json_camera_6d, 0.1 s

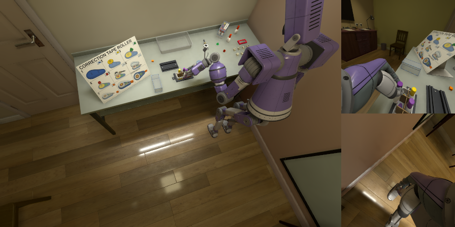R 841 -92 1711, -37 -6 93, 25 96 16, 96, tips 15 -12 123, 21 106 124, 4 106 125, -13 107 122. L 126 -328 1213, -59 -6 80, 53 -77 34, 4, tips 15 -33 125, 16 -61 126, 6 -44 68, -10 -42 61. Base. Camera 1917, 5 -37 -93
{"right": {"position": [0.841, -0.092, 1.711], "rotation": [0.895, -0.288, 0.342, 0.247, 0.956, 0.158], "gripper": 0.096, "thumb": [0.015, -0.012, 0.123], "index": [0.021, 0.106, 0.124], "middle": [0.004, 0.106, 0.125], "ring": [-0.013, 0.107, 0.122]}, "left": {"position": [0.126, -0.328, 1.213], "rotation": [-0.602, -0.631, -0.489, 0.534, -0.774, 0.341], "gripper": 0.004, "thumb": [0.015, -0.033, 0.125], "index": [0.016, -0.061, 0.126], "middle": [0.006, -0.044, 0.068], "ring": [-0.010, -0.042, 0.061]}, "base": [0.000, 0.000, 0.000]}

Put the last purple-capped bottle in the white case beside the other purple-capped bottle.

{"right": {"position": [0.841, -0.092, 1.711], "rotation": [0.894, -0.288, 0.342, 0.247, 0.956, 0.158], "gripper": 0.096, "thumb": [0.015, -0.012, 0.123], "index": [0.021, 0.106, 0.124], "middle": [0.004, 0.106, 0.125], "ring": [-0.013, 0.107, 0.122]}, "left": {"position": [0.124, -0.334, 1.219], "rotation": [-0.603, -0.632, -0.488, 0.535, -0.773, 0.341], "gripper": 0.000, "thumb": [0.015, -0.038, 0.124], "index": [0.015, -0.058, 0.125], "middle": [0.006, -0.044, 0.068], "ring": [-0.010, -0.042, 0.061]}, "base": [0.000, 0.000, 0.000]}
